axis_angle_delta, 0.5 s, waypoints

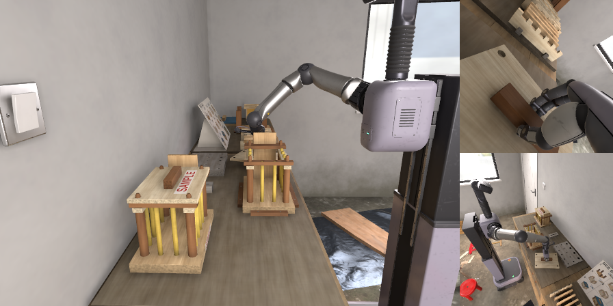R 451 -409 83, 0 0 -100, -36 -93 0, 17, tips 13 23 104, 19 53 106, 4 52 105, -8 34 51. Base. Camera 517 960 483, 5 -96 -28, -100 -5 -2

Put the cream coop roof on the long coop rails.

position: -0.1 0.5 14.1; rotation: 0.02 0.02 -1.00 16.7; gripper: 0.2; thumb: 0.1 2.0 -0.7; index: -0.1 -1.0 -0.3; middle: 0.0 -1.0 -0.4; ring: 0.0 0.1 -0.3
base: 0.0 0.0 0.0
